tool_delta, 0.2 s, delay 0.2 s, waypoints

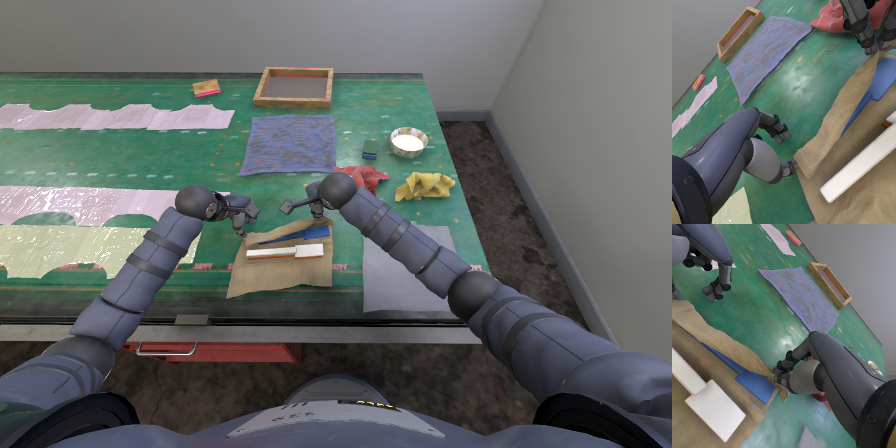R -49 592 447, 0 100 0, -37 0 93, 0, tips 15 40 125, 23 48 125, 8 49 126, -10 43 56, -22 42 51. L -243 617 423, -1 100 -9, -14 -9 -99, 32, tips 15 -23 124, 24 -71 126, 6 -70 125, -10 -41 66, -21 -40 59. Base. Head 0 55. Camera 1505, 0 82 57, 100 0 0

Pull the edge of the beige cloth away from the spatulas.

R492508494500500506500t502525490i497489495m496488493r500500500l501500501 L505500490508500503500t500500500i500500500m500500500l500500500 B500500500
